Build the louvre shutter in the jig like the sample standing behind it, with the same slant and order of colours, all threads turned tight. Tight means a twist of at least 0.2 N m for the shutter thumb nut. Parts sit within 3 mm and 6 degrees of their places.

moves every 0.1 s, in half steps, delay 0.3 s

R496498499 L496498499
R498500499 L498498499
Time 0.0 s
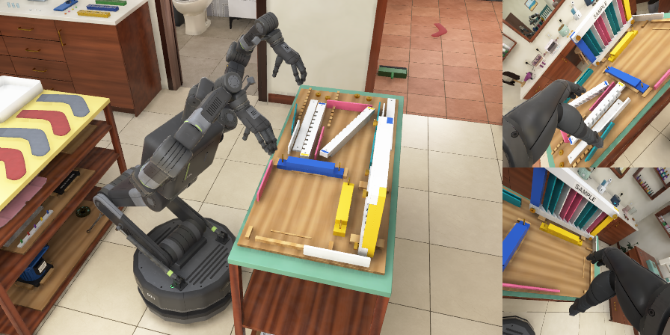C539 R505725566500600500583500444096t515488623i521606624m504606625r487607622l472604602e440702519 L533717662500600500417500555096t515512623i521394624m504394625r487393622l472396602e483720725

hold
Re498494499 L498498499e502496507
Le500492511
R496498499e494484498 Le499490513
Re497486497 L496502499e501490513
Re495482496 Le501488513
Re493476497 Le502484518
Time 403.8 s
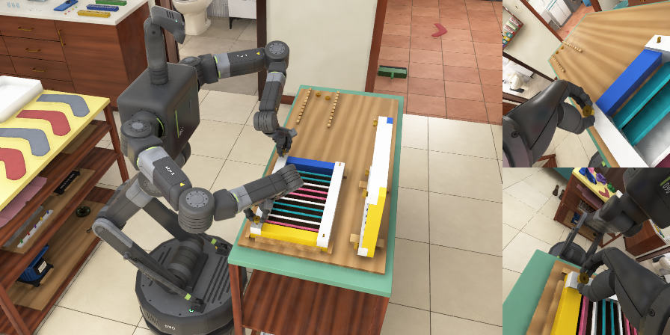C539 R502770523500600500411500546019t516530624i524563625m506563625r490543556l478542551e462714475 L528770613500600500447500415018t515469624i524437625m506436625r490457556l478458551e522694663

Rt501509498
Rt501510498i499494499
Rt501509498
Rr500501500
Rt501508498i499495498
Rt500507498m500499500r500500501
Rt500506499i499496499l501500501
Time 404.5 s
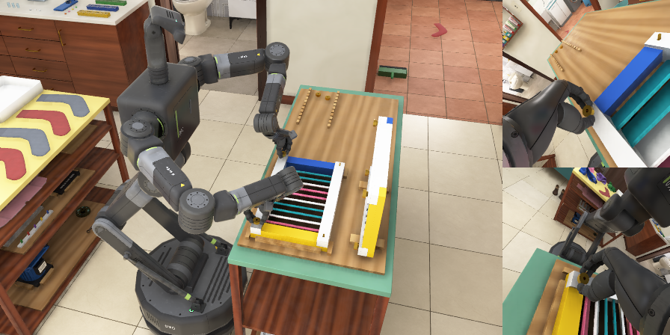C539 R502772523500600500411500546019t515529624i524563625m506563625r490543556l478542551e462715475 L528772614500600500447500415018t515469624i524437625m506435625r490457556l478458551e523695663

Rt500506498r500499502l501499502
Rt501508498i499495499r500500501
Rt500504499i499497499l500500499 Lt501494498i499503499m500503499
Rt500500501i500500499m500499500r500500499 Lt501500500i500501500m500501500
Rt500499500i500501500m500501500r500500499 Lt500501500i500499500m500499500
Rt500498500i500502500m500502500 Lt500502500i500498500m500498500
Rt500498499i500502500m500503500 Lt500502500i500498500m500498500
Rt500497500i500503500m500504500 Lt500503500i500497500m500497500
Rt500495500i500505500m500506500r500499502l500499501 Lt500505500i500496500m500495500r500500503l500502502
Rt500496500i500505500r500499504l500498505 Lt500505500i500496500r500501504l500501502
Rt500498500l501498506 Lm500498500r500502507l501502506
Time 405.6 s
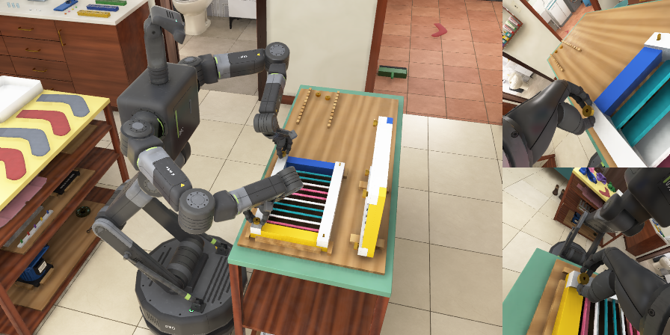C539 R502772523500600500411500546024t515527624i524565625m506565625r490542557l478541551e462715475 L528772613500600500447500415023t515472624i524434625m506433625r490457556l478458551e523695663

Rr500497504l500499503 Ll500500504
Rr500498504l500500502 Lm500501500r500500504l500501502
Rl500500502 Lr500500502l500500502
Lr500500502
Rr500500502l501500502
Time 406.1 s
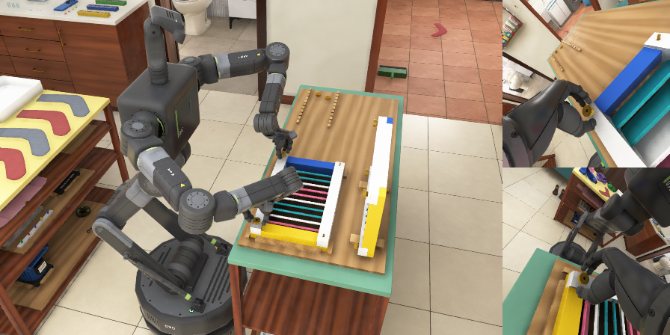C539 R502772523500600500411500546034t515522624i524571625m506571625r490541561l479539556e462715475 L528772613500600500447500415033t515477624i524430625m506428625r490459562l479460556e523695663

Lr500500502l500500501
R498498499500502500500t500503500i500498500m500498500r500501502 Lt500498500i500502500m500502500l501501502
R496496499500506500500t500505500i500495500m500495500l500500501 L499498504500504500500t500496500i500505500m500504500
R497494497500512500500t500505500 L499496504500510500500t500496500m500504500
R496494499500514500500t500505500i500495500m500495500 L497496503500514500500t500496500i500505500m500504500
R498496499500516500500t500505500i500495500m500495500 L497496501500516500500t500497500i500505500m500504500
